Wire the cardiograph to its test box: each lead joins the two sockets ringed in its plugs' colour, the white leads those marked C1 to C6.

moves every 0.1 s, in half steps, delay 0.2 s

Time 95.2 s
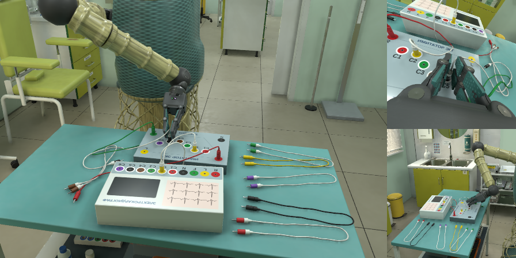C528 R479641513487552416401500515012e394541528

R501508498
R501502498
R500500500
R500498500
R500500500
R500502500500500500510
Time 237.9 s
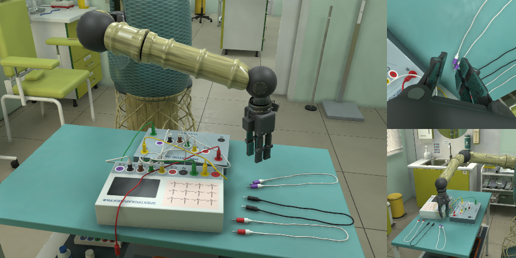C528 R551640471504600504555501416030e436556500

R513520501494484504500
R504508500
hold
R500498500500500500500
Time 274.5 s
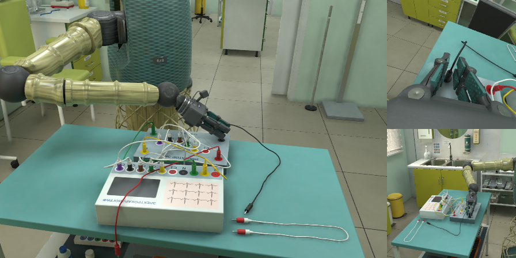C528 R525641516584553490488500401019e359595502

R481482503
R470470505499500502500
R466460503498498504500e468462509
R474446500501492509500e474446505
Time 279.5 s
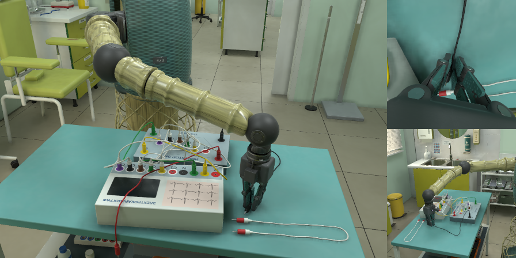C528 R541657442500600500584500446012e438576499

R498450504506516496500
R497450503509526493500
R497454503511536489500
R496452505514546486500
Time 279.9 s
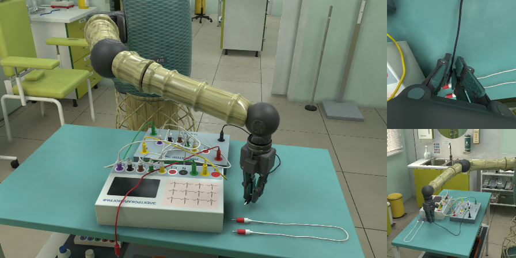C528 R541648443503600504577500437012e436571498

R495446507516552483500
R494442504515556480500
R494440504511556479500
R494440504509556478500
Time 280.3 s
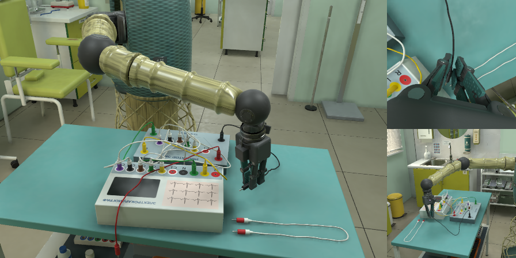C528 R540637444518598510548500412012e425568496

R495440507507558477500
R491444505505558476500
R487448505502556475500
R478456506500556474500
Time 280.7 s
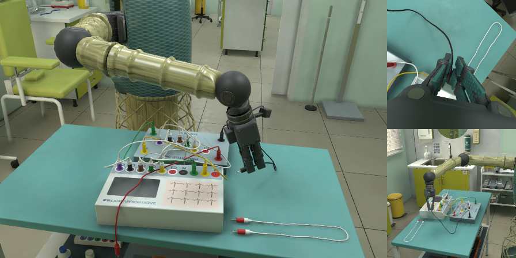C528 R539624445537593502507500400012e410562495

R472462506497556475500
R463474506495556476500
R458480509493552480500
R454486511491550481500e437462515
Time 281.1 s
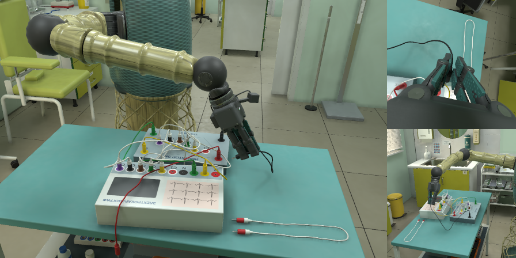C528 R533616446550584481465500406012e392552497

R452488511490550483500e445480512
R451490508489552485500e457486510
R449490507486552486500e466486510
R449490509484554487500e476496505
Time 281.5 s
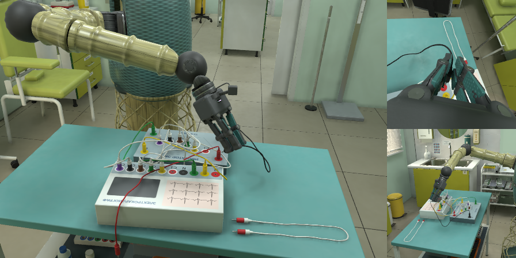C528 R522613448549575456433500426012e380546500

R444488510481556488500
R442488509479558489500
R442488509478560491500
R444488510477558493500
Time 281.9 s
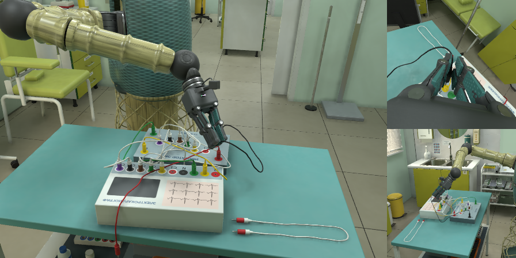C528 R510611450532563429409500458012e375546501

R449488509477554497500
R454496507480546501500
R461512506484538502500
R468530504488526502500
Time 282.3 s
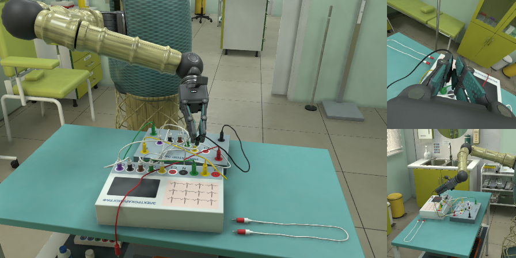C528 R499609452505549413400501495012e381545500

R475548503493516501500
R480558501495508502500
R487558499
R493546497497500501500
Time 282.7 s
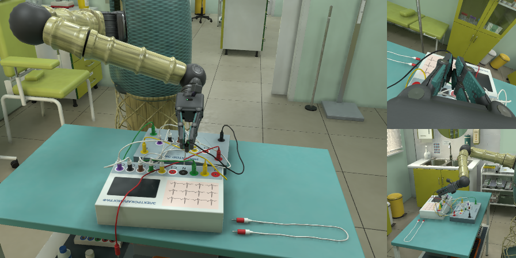C528 R493618453493543410400500508012e385550498

R496534494
R499522493
R500510496
hold
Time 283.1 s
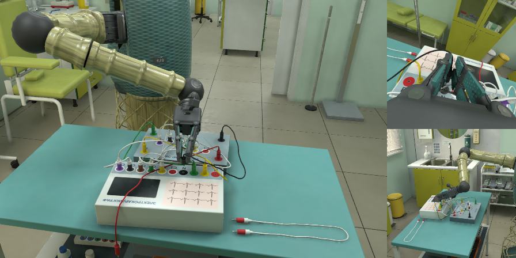C528 R492626452493542410400500508012e386554497

R500500500
hold
hold
hold
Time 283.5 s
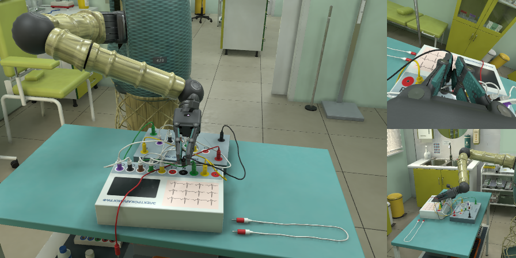C528 R492626452493542410400500508012e386555497

hold
hold
hold
R498510499
R494520498
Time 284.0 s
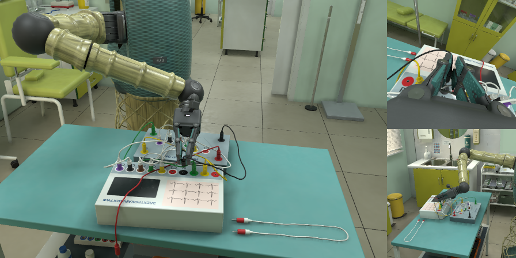C528 R492626452493542410400500508012e386555497

R494522498
R498520499
R500512504
R501506507
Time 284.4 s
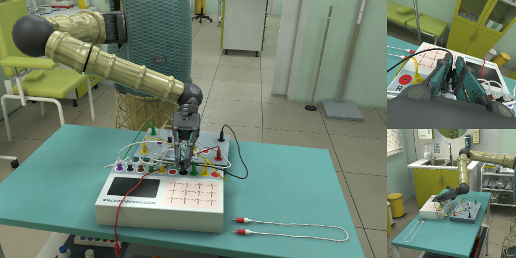C528 R491630452493542410400500508012e386557496

R500506504
R500508500
R499508497
R499510497
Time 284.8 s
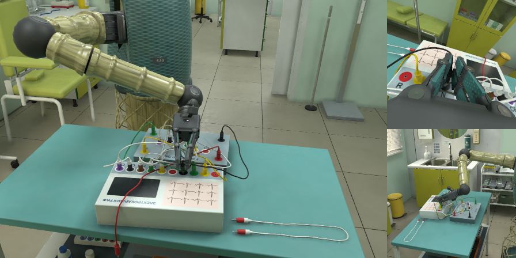C528 R491631453493542410400500508012e386558496

hold
R501510498
R500510500
R500510504
R500510506506500500500
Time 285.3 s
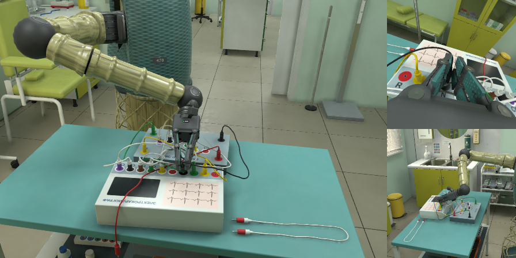C528 R491632453493542410400500508012e386558496

R501508509511500500500
R501508513513500499500
R502508516515500500500
R502508516515500500500
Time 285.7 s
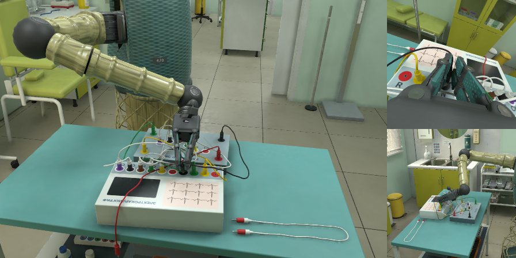C528 R491631453493544411400500509012e385558496

R502510516515498500500
R502510516513498501500
R503510514513500501500
hold
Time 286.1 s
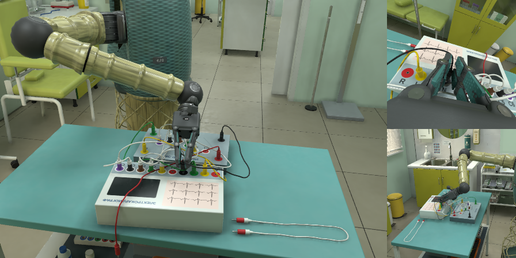C528 R491632455493551414400501508012e384557497

hold
hold
hold
hold
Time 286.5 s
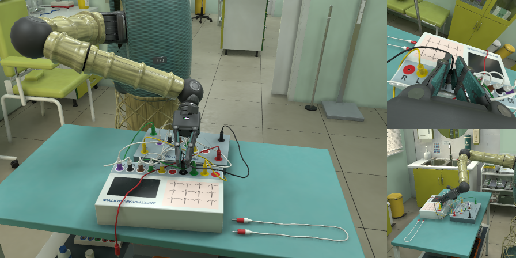C528 R491632456493553416400500509012e384557496

hold
R501510503
R500514500
R500516500
R501520498
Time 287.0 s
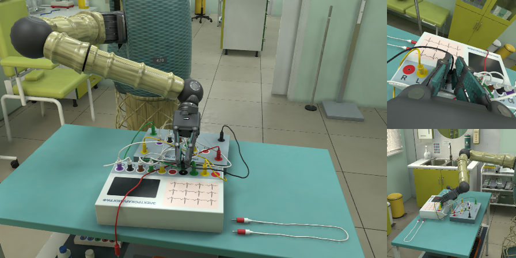C528 R491632455493554416400500509012e384558496

R501524498
R501526498
R501528498
hold
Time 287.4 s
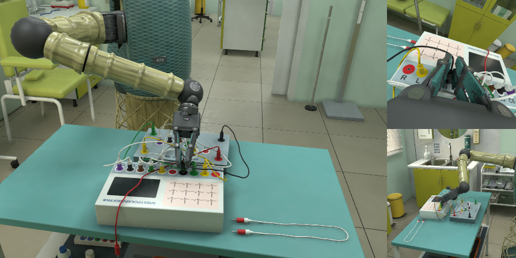C528 R491633455493553416400500509012e384558496

hold
R500528500
hold
R499524502
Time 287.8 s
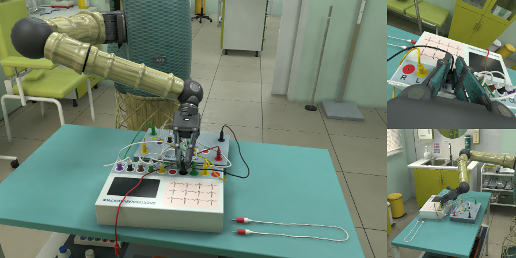C528 R491633455493553416400501509012e384558496

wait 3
R501522498
R500522494
hold
hold
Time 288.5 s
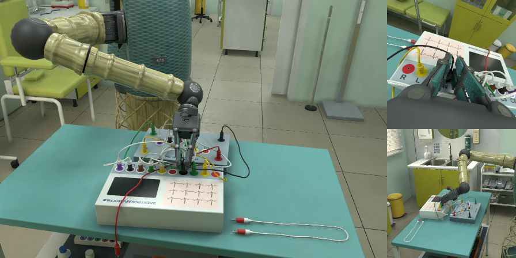C528 R491633455493554416400500509012e384559496

hold
R500514496
R500506496
R500498496
R499488497
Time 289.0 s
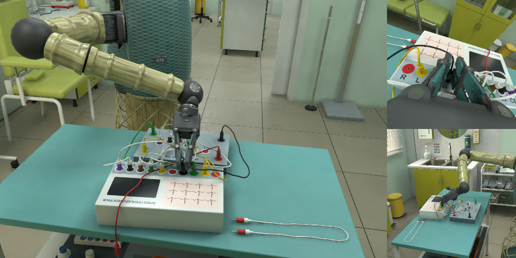C528 R491633455493554416400500509012e384558496

R501480498
R500470500
R502466501
R504470502
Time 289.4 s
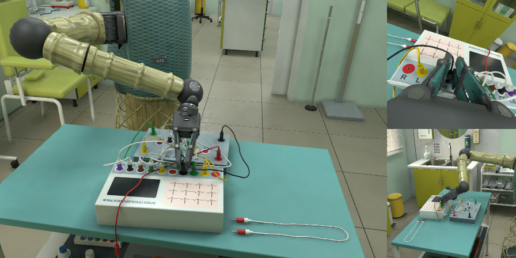C528 R491632455493555417400500509013e383557497

R504478500
R504480500
R504486502
hold
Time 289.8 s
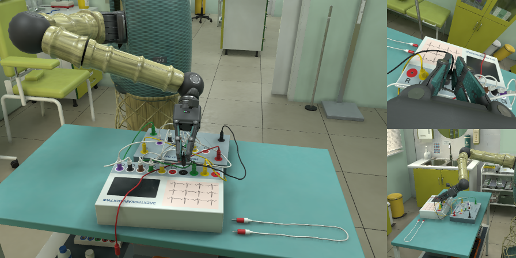C528 R492626455493555417400500509012e383553497

hold
R501500498
hold
hold
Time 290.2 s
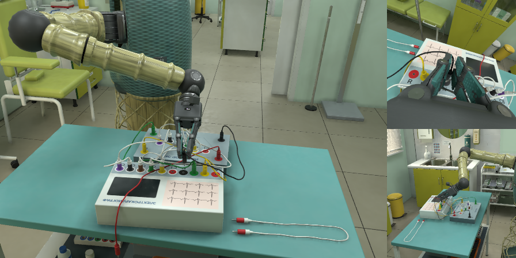C528 R492625455493555417400500509012e383553497

R501488498503500499500
R500474496507500499500
R497462490511500500500
R497460486513500499500
